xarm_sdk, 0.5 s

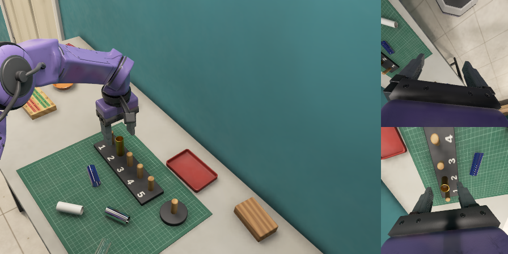R 597 -357 891, 0 0 -100, -68 73 0, 59. L 446 -45 984, 0 0 -100, 0 100 0, 94. Camera -66 -538 1575, 73 -1 -69, 8 -99 9
right.set_servo_cartesian([596.9, -356.9, 891.5, -179.9, 0.0, -136.9])
right.set_gripper_position(533)
left.set_servo_cartesian([446.5, -45.4, 984.4, -180.0, 0.1, -179.9])
left.set_gripper_position(850)

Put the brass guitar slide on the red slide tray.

right.set_servo_cartesian([595.7, -356.9, 852.8, -179.9, 0.0, -136.7])
left.set_servo_cartesian([446.5, -45.4, 984.5, -180.0, 0.1, -179.9])
